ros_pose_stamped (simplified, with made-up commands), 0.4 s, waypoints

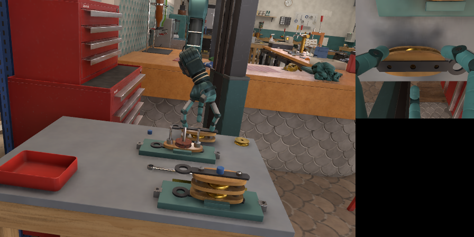R 157 363 921, 0 0 -100, 63 -78 0, 92, tips 0 -54 152, 47 27 152, -48 27 153. Base. Camera 544 1287 1277, -29 -90 -33, -96 28 10
pose: {position: {x: 0.1570, y: 0.3632, z: 0.9215}, orientation: {x: 0.942, y: 0.335, z: 0.001, w: 0.000}}
gripper: {position: 0.0924}
thumb: {thumb_x: 0.0000, thumb_y: -0.0539, thumb_z: 0.1523}
index: {index_x: 0.0474, index_y: 0.0273, index_z: 0.1522}
middle: {middle_x: -0.0476, middle_y: 0.0275, middle_z: 0.1525}
base: {forward: 0.0000, left: 0.0000, turn_left: 0.000}

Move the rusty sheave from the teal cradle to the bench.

pose: {position: {x: 0.1645, y: 0.3710, z: 0.9395}, orientation: {x: 0.942, y: 0.335, z: 0.001, w: 0.001}}
gripper: {position: 0.0750}
thumb: {thumb_x: 0.0000, thumb_y: -0.0429, thumb_z: 0.1523}
index: {index_x: 0.0374, index_y: 0.0213, index_z: 0.1522}
middle: {middle_x: -0.0376, middle_y: 0.0215, middle_z: 0.1525}
